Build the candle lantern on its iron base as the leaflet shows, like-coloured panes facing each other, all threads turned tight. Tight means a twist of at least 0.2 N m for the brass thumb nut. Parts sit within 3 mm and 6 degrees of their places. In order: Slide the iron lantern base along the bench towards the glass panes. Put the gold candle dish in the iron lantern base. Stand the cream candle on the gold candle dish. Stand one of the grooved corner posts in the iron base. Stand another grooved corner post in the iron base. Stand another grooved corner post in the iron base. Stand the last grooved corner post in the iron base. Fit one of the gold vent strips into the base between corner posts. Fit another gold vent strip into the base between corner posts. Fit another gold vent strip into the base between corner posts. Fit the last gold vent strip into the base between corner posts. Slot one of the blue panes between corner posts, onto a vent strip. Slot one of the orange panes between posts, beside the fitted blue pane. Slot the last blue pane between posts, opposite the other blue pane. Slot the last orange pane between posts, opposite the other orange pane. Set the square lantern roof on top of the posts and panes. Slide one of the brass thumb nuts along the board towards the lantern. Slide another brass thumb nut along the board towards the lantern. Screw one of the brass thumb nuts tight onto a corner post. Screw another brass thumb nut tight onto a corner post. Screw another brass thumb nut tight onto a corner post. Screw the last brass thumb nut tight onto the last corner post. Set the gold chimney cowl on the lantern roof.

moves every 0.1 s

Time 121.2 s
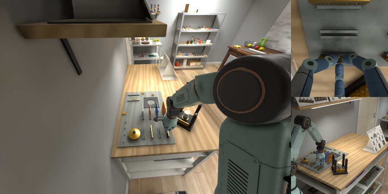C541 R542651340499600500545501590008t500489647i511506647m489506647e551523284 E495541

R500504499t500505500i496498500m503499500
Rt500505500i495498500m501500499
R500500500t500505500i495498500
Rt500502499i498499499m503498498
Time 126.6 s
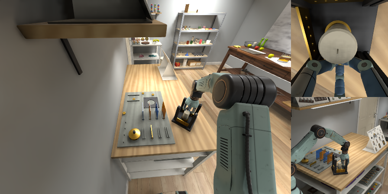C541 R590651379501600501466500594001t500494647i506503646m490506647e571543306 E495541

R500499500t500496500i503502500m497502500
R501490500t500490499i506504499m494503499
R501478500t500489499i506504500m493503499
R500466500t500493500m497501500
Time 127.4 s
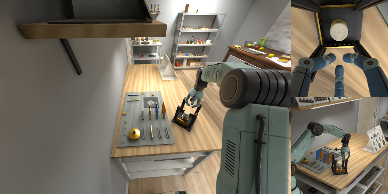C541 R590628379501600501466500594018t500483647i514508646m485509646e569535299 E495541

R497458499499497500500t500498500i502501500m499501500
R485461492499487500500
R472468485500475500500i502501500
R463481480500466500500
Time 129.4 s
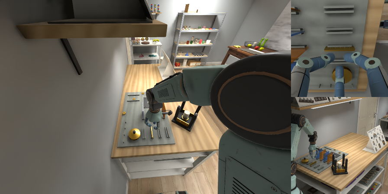C541 R517636338501600500455500411022t500481647i516509646m484510647e545519276 E496541

hold
hold
hold
R500509501500501499500
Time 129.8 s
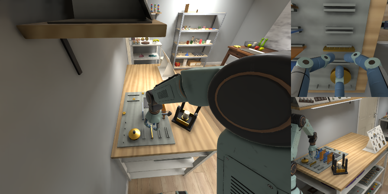C541 R516637338500600500456500410022t500481647i516509646m484510647e544519276 E495541

R500519502t500506500i496498500m504497500
R499526501500501499500
R500528500t500506500i496498500m504497500
R500524500t500506500i496498500m505497500
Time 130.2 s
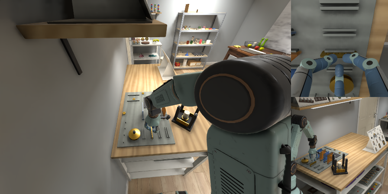C541 R516647338502600500455501411013t500487647i513508646m487507647e542523282 E495541

R500518500t500505500i496498500
R500511500t500506500i496498500m505498500
Ri496497500m501500500
Rt500500499i496497500
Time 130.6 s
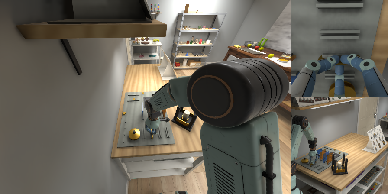C541 R516652338502600500455501411005t500492648i509505647m489506648e540525285 E495541

Ri495497500
Rt500503499i498500499m503498498
R500498500t500511495i490495493m513492492
R501488500t500519490i481490486m522487485
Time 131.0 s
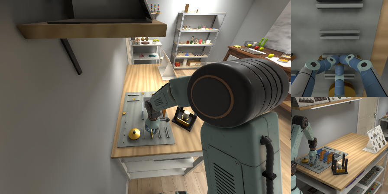C541 R516652338502600500455501411003t500492647i507504647m489506647e541525285 E495541

R503476502500501500500t500522486i475486479m528483479
R513466509500505500500
R524461517500509500500m526483480
R534458523500513501500
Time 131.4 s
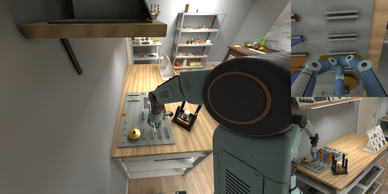C541 R522638342501600500449501414000t500494646i506503645m491506646e545521279 E496541

R539460526500514501500
R541463528499515500500i476487481
R542464529499516499500
R543467529500516499500
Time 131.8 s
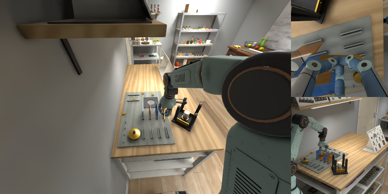C541 R539622354500600499431500428000t500494646i506503645m491506646e551519278 E495541

R545468530500517500500
R546471531500517500500
R546474532500517500500
R544482530500517499500
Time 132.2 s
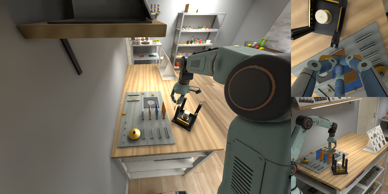C541 R559609367499600499415499448000t500494646i506503645m491506646e557523284 E495541

R541490527500515499500
R528504519501510500500
R514514510501505500500
R505511504
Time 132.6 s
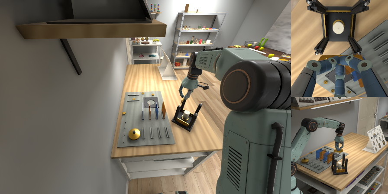C541 R572609376499600500407499462000t500494646i506503645m491506646e562528292 E495541

R501504501500501499500
R500500500
hold
R500501500
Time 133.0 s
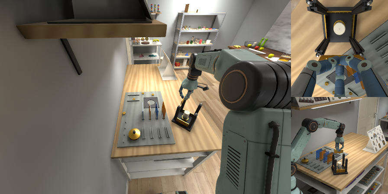C541 R572610376500600500407500463000t500494646i506503645m491506646e562528292 E495541

R500506500502501500500
R500510501502502500500
R500511501
R500511501501501501500
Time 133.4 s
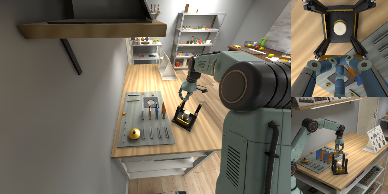C541 R572614377500600501406500465000t500494646i506503645m491506646e562528292 E495541

R500507500
R500502499500500500500
hold
hold
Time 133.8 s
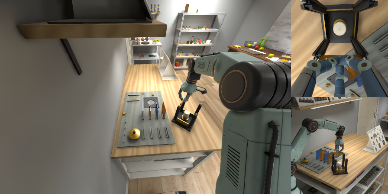C541 R572615376499600502406500465000t500494646i506503645m491506646e562529292 E495541

R500512500
R500524500500500499500
R500532501
R499535501499500499500
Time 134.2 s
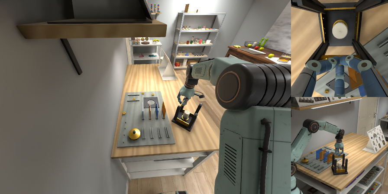C541 R572626377500600501406501465000t500494646i506503645m491506646e562531295 E495541

R499536500
R499537500499500499500
R499536500
R499535500500500499500
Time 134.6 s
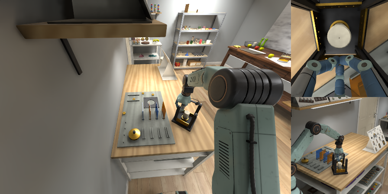C541 R572642376501600500406501465000t500494646i506503645m491506646e562536301 E495541

R500528500500500499500
R500520501
R500514500
R499510500m525484481
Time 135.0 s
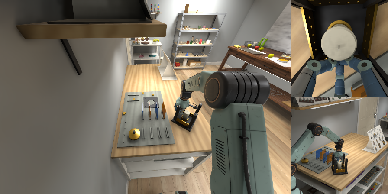C541 R572650376502600500406502465000t500494646i506503645m491506646e562540304 E495541

R499505500
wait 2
Rt500511494i487493492m514491492
R500499501t500501500i499500500m501500500
Rt500498500i502501500m498501500
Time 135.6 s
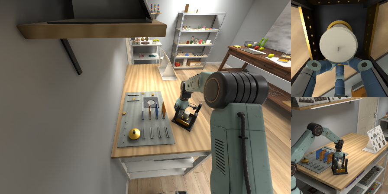C541 R572651377502600500406502465002t500493647i507504646m490507647e562540305 E495541

R500497501t500496499i503502499m497502499
R499489500t500491499i506504499m494503499
R500478500t500490499i506504500m494503499
R500468500t500492500i506504501m497501500
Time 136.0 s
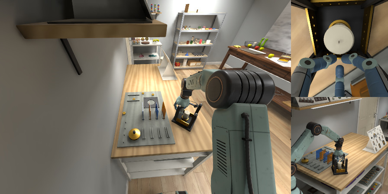C541 R572644377502600500406502465017t500484646i513507646m484510646e562538303 E495541

R500461500t500497501i503502501m500499500
R500459500t500500501
R501458500
R501457500t500501500
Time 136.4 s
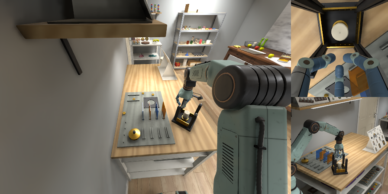C541 R572626377502600500406502465018t500482647i515508646m485508646e562532297 E495541

R497459500499499500500t500499500i502501500m499501500
R482467500499494500500
R464475500500489500500
R450486500500485500500t500499500
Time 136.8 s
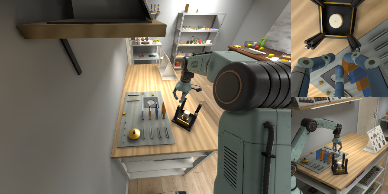C541 R562613377502600500411502455021t500481647i516509646m484509646e559529293 E495541

R443496500499483501500
R442502500499483501500
R442504500500483501500
R441505499500482501500
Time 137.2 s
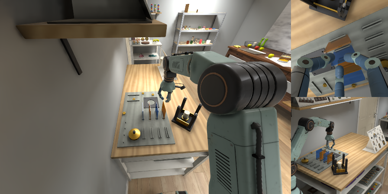C541 R536614376502600500425501434022t500481647i516509646m484509646e550529293 E495541

R441507499500482501500
R442509500500482501500
R444511500500483502500
R449512500500485502500
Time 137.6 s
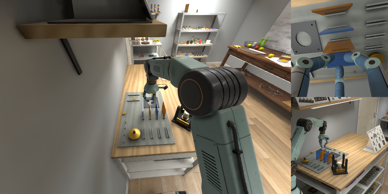C541 R511618376501600500445500416022t500481647i516509646m484509646e540533296 E495541

R457514499500487501500
R471515499500491501500
R484515500500495501500
R494509500
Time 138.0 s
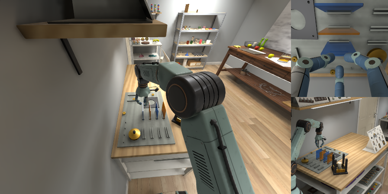C541 R500624376500600500456500410022t500481647i516509646m484509646e534538299 E495541

hold
R500500500
hold
R500502501
R501511501
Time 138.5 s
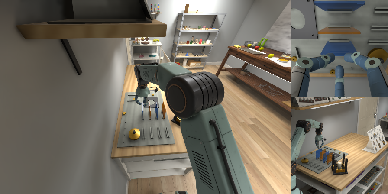C541 R500625376500600500456500410022t500481647i516509646m484509646e534538299 E495541

R501522502t500505500i496498500m503498500
R500530501
R500532501t500505500m504498500
R500529500t500505500i496498500m504498500
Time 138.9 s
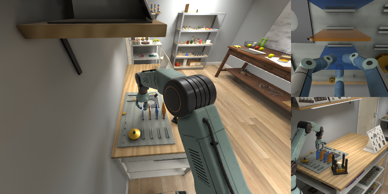C541 R500637377500600500455500410013t500486647i513507646m487508646e533542302 E495541

R500523500t500505500i496498500m504498500
R500513500t500505500i496498500m504498500
Rt500505500i496498500m504497500
Rt500505500i496498500m499500500
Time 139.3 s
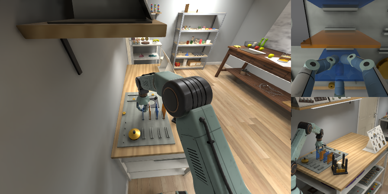C541 R500642377500600500455500410005t500491647i509505647m489506647e532544304 E495541

Rt500505500i496497500
Rt500505497i494497497m508495496
R500499500t500512492i485492489m518489489
R500489500t500519486i477487481m527484481
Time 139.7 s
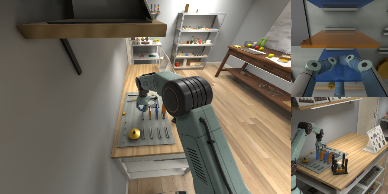C541 R500642376500600500455500410001t500494646i506504646m490506647e532544304 E495541

R500476500t500520486i477487480m527484479
R500461500t500519487i477487481
R503450500500502499500t500519488m526484480
R513446500500509499500
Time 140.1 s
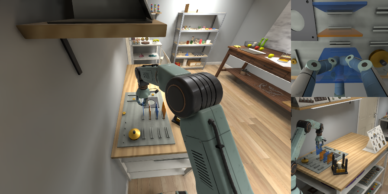C541 R501624377501600500453501412000t500494646i506503645m491506646e534539300 E495541

R524447500500518500500
R538454500499527501500
R548463501499534500500
R552472501500538500500
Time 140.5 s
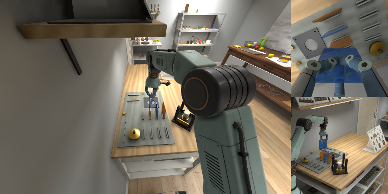C541 R519605377500600500420500440000t500494646i506503645m490506646e541532294 E495541

R554478501500540500500
R555483501500540500500
R554486501499540500500
R555488501499541499500
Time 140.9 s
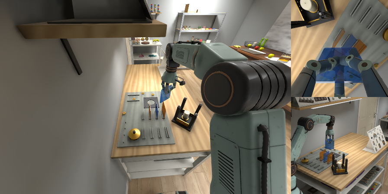C541 R542598377499600500400499497000t500494646i506503645m491506646e551528291 E495541

R555491502500540499500
R555493502500540500500
R554495501500540500500
R555497501500540499500
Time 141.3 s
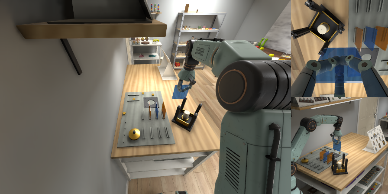C541 R566595378499600500416499554000t500494646i506503645m491506646e559527291 E495541

R554499501500539500500
R551502501500538500500
R546505501499534500500
R533510501500524499500m527484480
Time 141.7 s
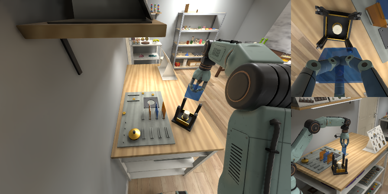C541 R587597378499600500455500589000t500494646i506503645m491506646e567530294 E496541

R518512501500513499500
R507508500500506500500
hold
hold
hold
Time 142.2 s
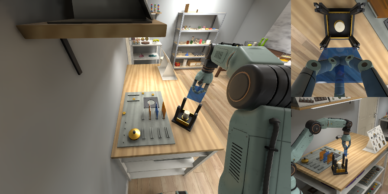C541 R590600378499600500463500593000t500494646i506503645m491506646e569531294 E495541

R499502500501500498500
R499505500502501497500
R499506499
R499506499501501498500
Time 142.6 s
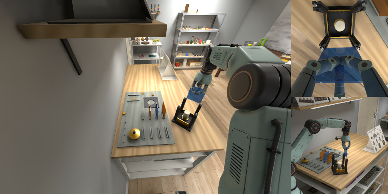C541 R590602378502600502464499593000t500494646i506503645m491506646e568530293 E495541

R500506500
R500506500
R500506500
R500505500
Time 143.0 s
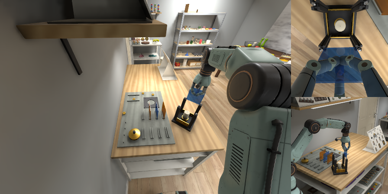C541 R590604378503600502464499593000t500494646i506503645m491506646e568530293 E495541

R499503500
hold
R500500500
hold
R500501500
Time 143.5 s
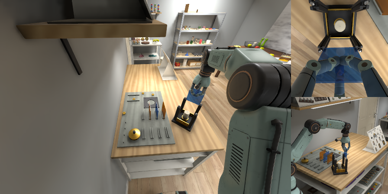C541 R590605378503600502464499593000t500494646i506503645m491506646e568530293 E495541

R500511500
R500522500
R500530500
R500534500501500500500
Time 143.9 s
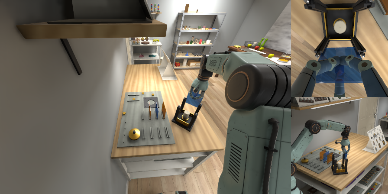C541 R590614378503600502464499593000t500494646i506503645m491506646e568531295 E495541

R500536500
R500534500
R500527500
R500520500
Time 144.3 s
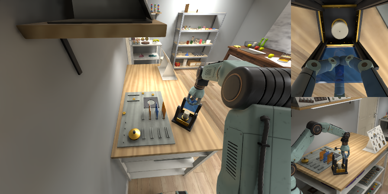C541 R590628378503600503464498593000t500494646i506503645m491505646e569534298 E495541

R500514500
R500510500t500520487m526484480
R501505500
hold
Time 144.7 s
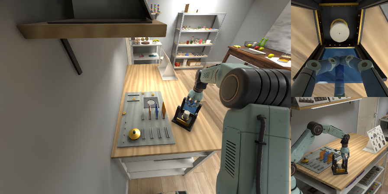C541 R590632379503600503464498593000t500494646i506503645m491505646e569535299 E495541

hold
R500501500t500515490i482490487m520488486
R500500500t500505497i494496496m507496496
Rt500499500i501500500m499500500
R501498500t500497500i503502500m498501500
R501488500t500495500i504503500m496502500
R500476500t500491500i506504501m495504500
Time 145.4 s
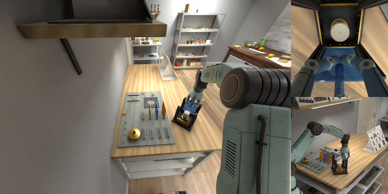C541 R590630378503600503464498593007t500490646i509504645m488507647e569534298 E495541

R500464500t500491500i506504501m496503500
R497458500500502500500t500492500i506504501m497502500
R479465500499510501500t500497500
R459476500499518501500
